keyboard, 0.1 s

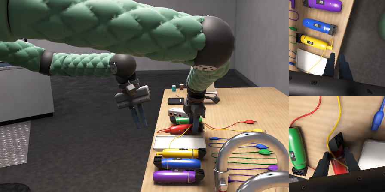R 192 422 1130, -4 98 21, 20 22 -95, 36. L -23 319 898, 25 96 -8, -96 26 10, 11. Camera 1213, -1 24 97, 100 4 0

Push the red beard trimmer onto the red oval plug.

R> w1 k3 l1 x36
